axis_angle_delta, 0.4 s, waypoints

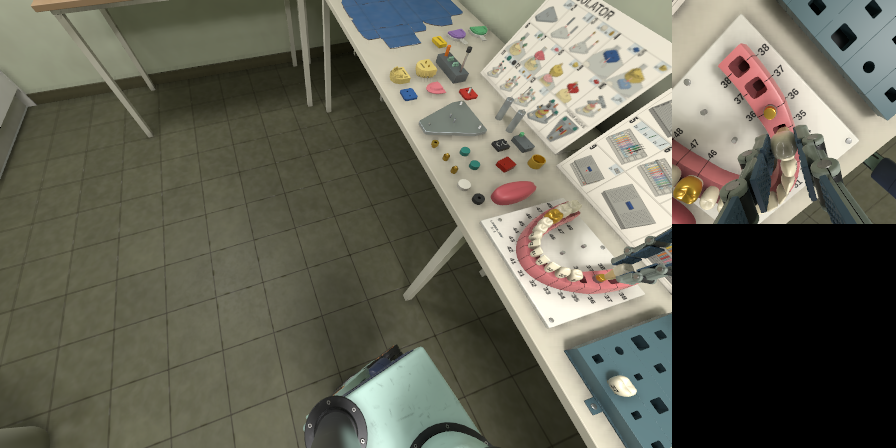R 505 81 139, 0 0 -100, -67 -74 0, 23. Base. Camera -47 193 614, 24 43 -87, 87 -49 0

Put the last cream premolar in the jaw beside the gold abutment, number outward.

position: -0.4 1.4 -0.9; rotation: 0.08 0.02 1.00 6.3; gripper: 1.8
base: 0.0 0.0 0.0
